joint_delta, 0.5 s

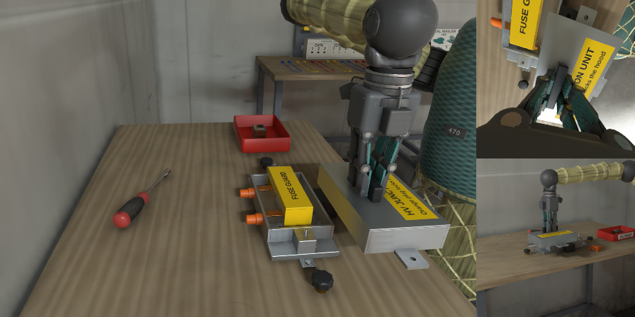R joints 113 9 81 85 -67 -87 2, 719 186 144, 0 0 -100, -95 32 0, 16. Torso joints 494. Base. Camera 1116 522 409, -40 -80 -44, -90 43 2

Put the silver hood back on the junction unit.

R499588489506489480422484 B500500500
